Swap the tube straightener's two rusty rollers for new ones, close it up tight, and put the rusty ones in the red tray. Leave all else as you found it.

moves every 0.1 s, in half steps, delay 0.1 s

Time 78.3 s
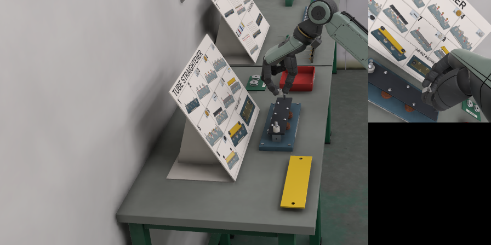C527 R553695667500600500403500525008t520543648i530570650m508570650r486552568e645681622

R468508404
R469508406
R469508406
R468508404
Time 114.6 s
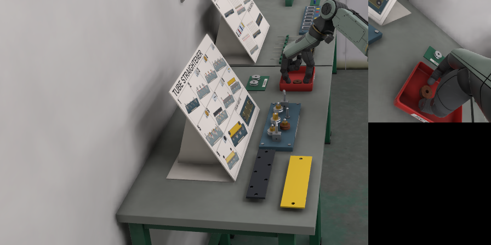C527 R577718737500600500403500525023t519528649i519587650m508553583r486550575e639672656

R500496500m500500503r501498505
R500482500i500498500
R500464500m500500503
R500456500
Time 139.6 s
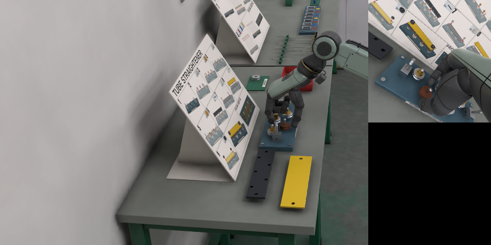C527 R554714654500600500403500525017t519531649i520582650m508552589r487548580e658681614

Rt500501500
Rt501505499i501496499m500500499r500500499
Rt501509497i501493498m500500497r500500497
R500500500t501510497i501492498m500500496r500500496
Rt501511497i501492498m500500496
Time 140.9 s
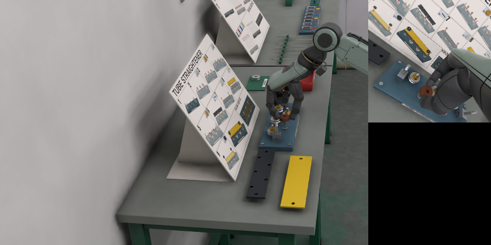C527 R554705654500600500403500525012t520534648i521578650m508552578r487549570e655681616

R512474541
R517486556i501491498m500501499r499502499
R521492570
R527494585
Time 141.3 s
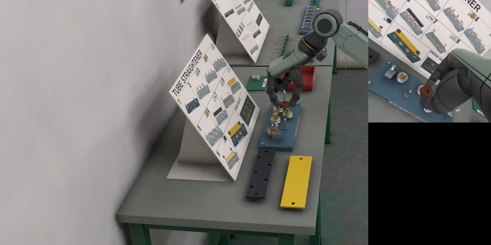C527 R557700664500600499403500525013t520534648i521578650m508554576r486551568e650681619

R527492596
R529494599
R530496601502500499500
R531502598
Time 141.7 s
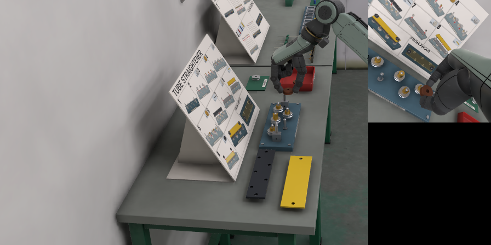C527 R562698686499600499403500525013t520534648i520578650m508554576r486552568e644680628

R530510597
R528516598
R528520598
R530522597
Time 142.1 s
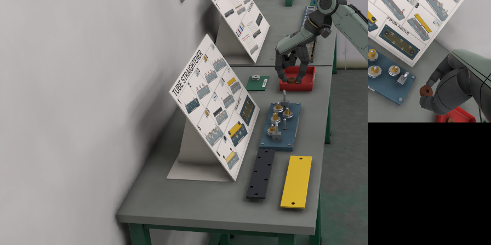C527 R568701708500600499403500525013t520534648i520578650m508554576r486552568e640678640

R530522597
R528522598
R527520596
R527520591
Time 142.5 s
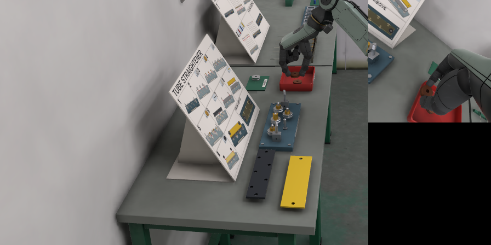C527 R574706727500600499403500525013t520534648i520578650m508554576r486552568e639674651

R525518581
R520514564
R512508541
R504502518
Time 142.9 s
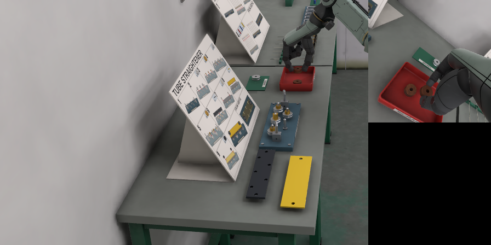C527 R579710745500600499403500525013t520534648i520578650m508554576r486552568e638668664

hold
hold
hold
hold
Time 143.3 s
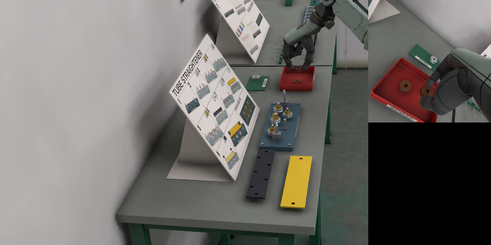C527 R579710748500600500403500525013t520534648i520578650m508554576r486552568e638667665

R499516498
R499532498
R499536498
R500528500t500509498
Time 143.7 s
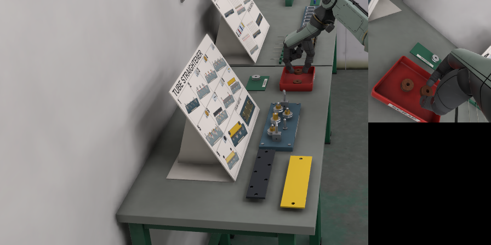C527 R579715748500600500403500525013t520534648i520578650m508554576r486552568e638668664

R502516499
hold
hold
R500500500t500507499i501493498
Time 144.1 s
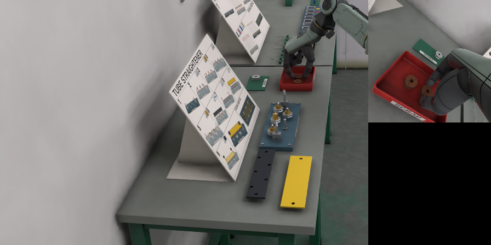C527 R580718748500600500403500525013t519534648i520578650m508554576r486552568e638668664

Rt500502500i500498500
Rt500499500i500501500
hold
Ri500501500
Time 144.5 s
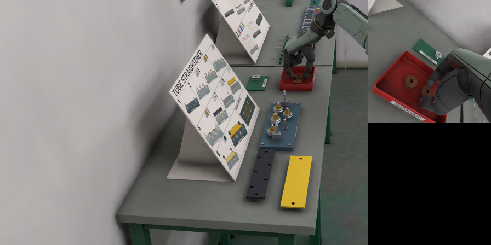C527 R580718748500600500403500525016t519532649i520580650m508554576r486552568e638668664

Rt500499500i500501500
Rt500497500i499503500
Rt500495500i499505500
Rt500497500
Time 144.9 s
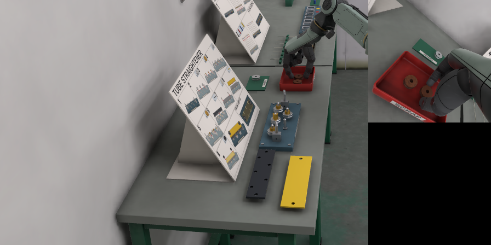C527 R580718748500600500403500525020t519530649i520582650m508554576r486552568e638668664

Ri500502500
R500496500
R500480500i500499500
R500464500m500499505r500498504
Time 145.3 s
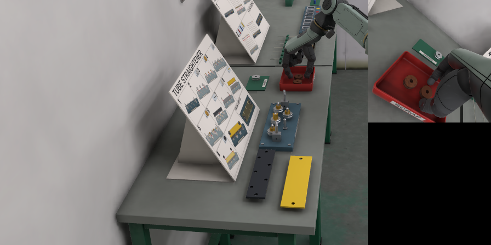C527 R580716748500600500403500525022t519528649i520584650m508554576r486552568e638668664

R500456500m500499507r501497508
R496458500t501499500i500501500m500500507r501497508
R479470506t501498500i500502500m500500503r500499506
R462484512m500498505r500499504
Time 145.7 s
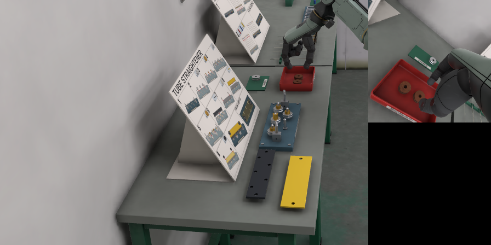C527 R578708748500600500403500525023t519527649i520585650m508553583r487549576e637667666

R448496517m500498505r500500503
R435504521m500500506
R422508523m500500503r500500501
R412508526m500501502
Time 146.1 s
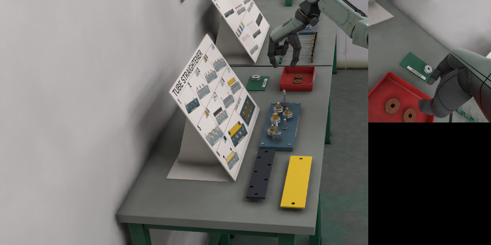C527 R563708752500600499403500525023t520526649i520586650m508552589r487549579e629661672

R412508526
R418508523
R436506519
R455502513
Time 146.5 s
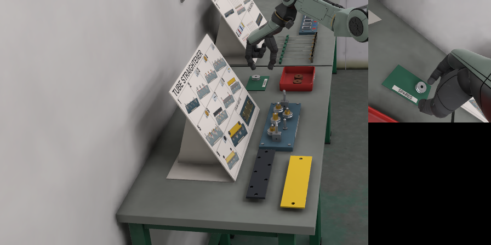C527 R546710757501600499403501525024t520526649i520586650m508552589r487548579e618650680

R479502506
hold
R500500500
hold
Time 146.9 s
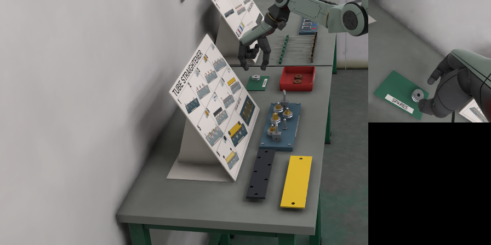C527 R543710758500600500403500525024t520526649i520586650m508552589r487548579e617648681

hold
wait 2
R504514494
R503528487
R502536490
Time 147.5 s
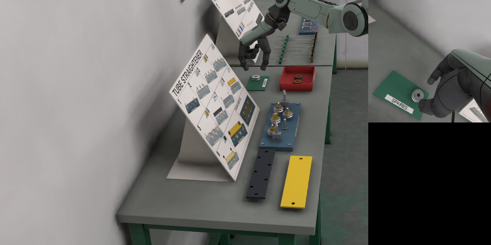C527 R543712757500600500403500525024t520526649i520586650m508552589r487548579e617650680

R501532497t500502500i500497500
R500520500t500505500i501494500
R500508500t500508500
Rt500504500i501494500
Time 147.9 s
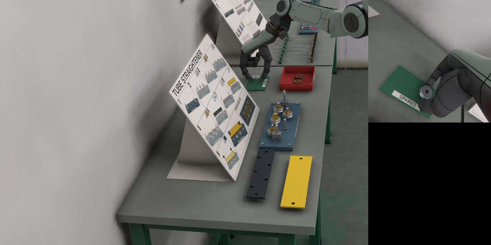C527 R543718756500600500403500525019t520529649i520582650m508552589r487548579e617650680

Rt500504500i500494500
Rt500504500i500499500
hold
Rt500502499i501494498
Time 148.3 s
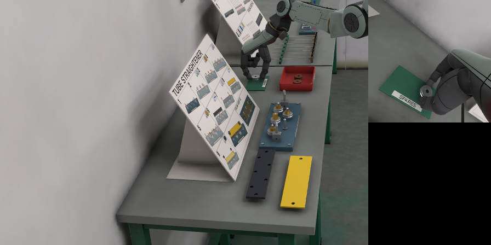C527 R543718756500600500403500525014t520533649i521580651m508552589r487548579e617650680

Rt500505498i501489497m500500497r500500498
Rt500507498i501486497m500499496r500500496
Ri501489498
R500496500t501509498i501491498m500500496r500500496
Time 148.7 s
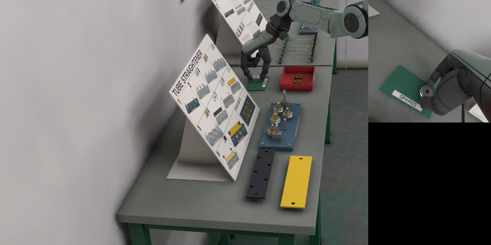C527 R543718756500600500403500525012t520533649i521577650m508552586r487548577e617650680

R500482500m500500496r500500497
R501466497t501510498m500500496r500500497
R505462484m500500496r500501497
R510468466
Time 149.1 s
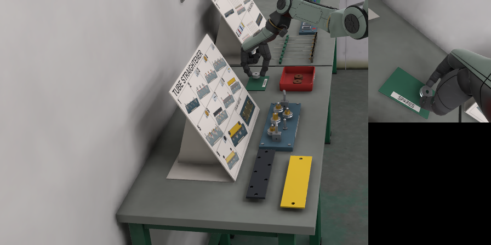C527 R543713756500600500403500525012t520533649i521577650m508552582r487548573e618652678

R514478446t501509498m500500496r500501497
R516484434
R521486425m500501497r500501497
R523482417
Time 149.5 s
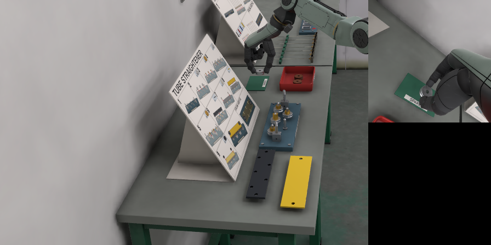C527 R547708743500600501403499525012t520533649i521577650m508552578r487550569e624663666

R524482410
R526482404m500501499r500501499
R525480403
R524480403
